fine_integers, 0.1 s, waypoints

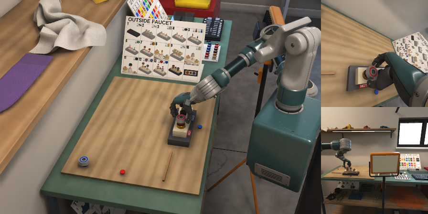R 494 -199 120, 3 -2 -100, 98 -17 3, 51, tips 15 14 125, 24 79 125, 6 79 125, -10 40 66, -22 39 57. Base. Camera -121 940 1152, 42 -67 -60, -85 -53 0
49377,-19853,12021,23781,20037,214,5072,1478,1377,12460,2403,7948,12511,578,7950,12543,-1011,4016,6553,-2199,3945,5736,0,0,0

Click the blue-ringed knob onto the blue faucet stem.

49320,-19761,13287,23772,20046,325,5051,1483,1318,12461,2403,7971,12509,575,7957,12539,-1014,4024,6579,-2103,3960,5875,0,10,5
